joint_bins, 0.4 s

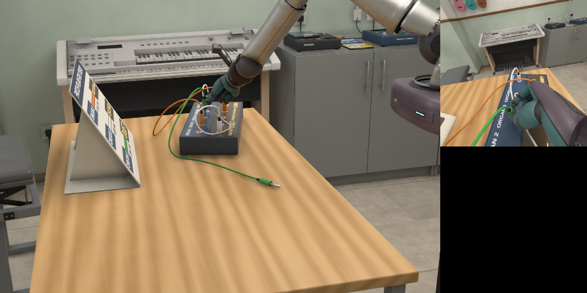R joints 37 61 -9 81 63 -18 22, 544 -515 110, 65 -23 -73, -38 -92 -5, 0, tips 7 36 124, 17 56 126, 7 45 63, -10 43 56, -22 42 51. Torso joints 761. Base. Camera 872 1288 615, -19 -92 -34, -98 21 -3

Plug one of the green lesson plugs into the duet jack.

128 126 119 120 221 155 40 0 128 128 128 128 128 128 128 128 128 128 128 128 128 128 128 128 128 128 128
